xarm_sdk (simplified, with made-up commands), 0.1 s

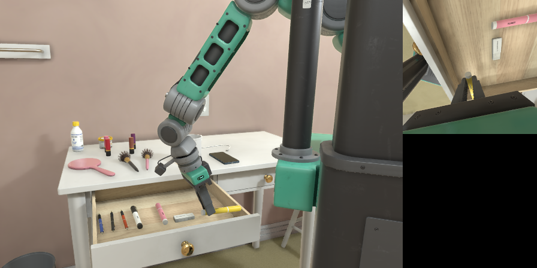R 102 384 731, 24 -28 -93, 74 67 -1, 15. Camera -627 146 1120, 92 33 -21, 34 -94 1
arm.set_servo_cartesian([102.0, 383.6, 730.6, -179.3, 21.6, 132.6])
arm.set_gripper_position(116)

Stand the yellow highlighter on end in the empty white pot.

arm.set_servo_cartesian([103.8, 393.5, 777.9, -184.1, 14.7, 125.1])
arm.set_gripper_position(0)
